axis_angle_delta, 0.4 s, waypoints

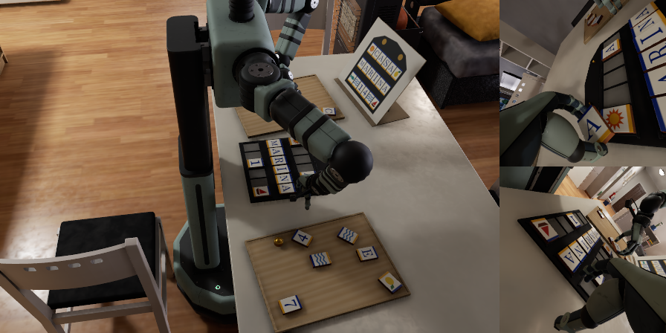R 224 -208 57, 0 0 -100, -5 100 0, 67, tips 13 0 105, 20 79 105, 5 79 105, -8 34 55. L 287 111 55, 7 0 -100, -65 75 -4, 51, tips 14 -7 104, 20 -71 105, 5 -71 105, -8 -36 47. Base. Camera -74 -1090 1170, 9 68 -73, 99 -13 0

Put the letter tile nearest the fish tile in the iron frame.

right position: 1.6 -7.4 -0.1; rotation: -0.01 0.00 -1.00 30.4; gripper: 6.7; thumb: 0.0 0.0 0.0; index: 0.0 0.0 0.0; middle: 0.0 0.0 0.0; ring: 0.0 0.0 0.0
left position: -0.4 -6.7 0.0; rotation: 0.02 -0.06 1.00 28.4; gripper: 3.6; thumb: 0.1 -1.5 -0.2; index: 0.0 0.8 0.0; middle: 0.0 0.7 -0.1; ring: 0.0 0.0 0.0
base: 0.0 0.0 0.0
